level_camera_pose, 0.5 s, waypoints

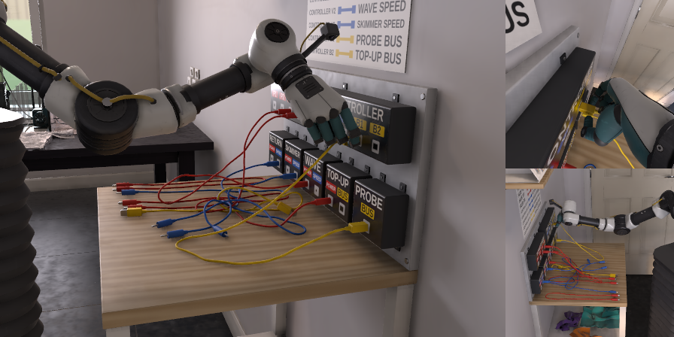R 164 187 850, 46 88 13, 27 0 -96, 12, tips 15 28 106, 18 65 109, 6 45 64, -10 42 56, -22 42 51. Base. Camera 373, 0 26 97, 100 -1 0
R541547463546588513527500404012t500500500i500500500m500500500r500500500l500500500 B500500500

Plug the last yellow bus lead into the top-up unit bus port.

R539543462546588513527500404016t501497500i499504499m500499510r500498507l501497508
